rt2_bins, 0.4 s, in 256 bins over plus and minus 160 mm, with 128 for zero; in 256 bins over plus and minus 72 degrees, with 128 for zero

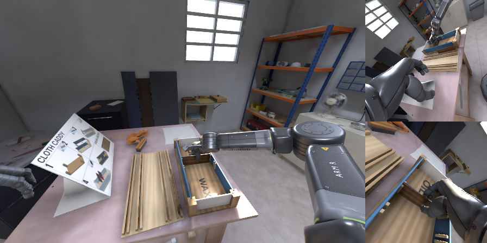R 544 -312 56, 6 -3 -100, 98 -17 7, 15, tips 15 32 124, 23 62 125, 6 62 125, -10 41 63, -22 39 57. L 368 241 274, 10 -19 -98, -46 86 -21, 54, tips 15 -12 124, 24 -81 125, 6 -81 125, -10 -40 66, -21 -39 60. Base. Head -23 24. Camera 95 -35 541, 82 -35 -44, -39 -92 1

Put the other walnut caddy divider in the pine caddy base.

0 121 141 161 128 129 142 203 128 128 128 128 128 128 128 128 128 128 128 129 128 128 130 128 128 128 128 128 128 111 128 128 128 128 128 128 128 128 128 128 128 128 128 128 128 128 128 128 128 128
